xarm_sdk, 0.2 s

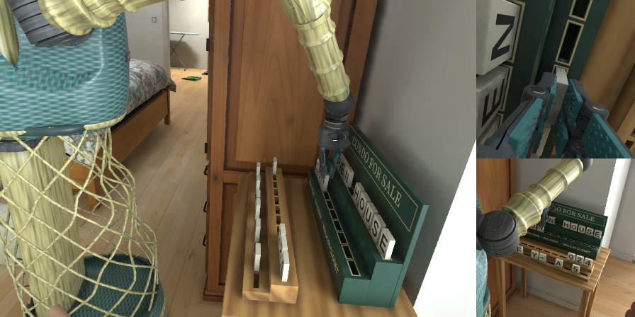R 829 -198 142, 4 6 -100, -98 19 -3, 12. Base. Camera 405 -1099 581, 13 91 -40, 99 -12 6
arm.set_servo_cartesian([829.4, -197.7, 142.4, -178.5, 3.9, -100.6])
arm.set_gripper_position(88)
base.move(0.0, 0.0, 0.0)

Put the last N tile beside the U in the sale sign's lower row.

arm.set_servo_cartesian([830.1, -194.8, 138.1, -178.3, 1.9, -100.6])
arm.set_gripper_position(60)
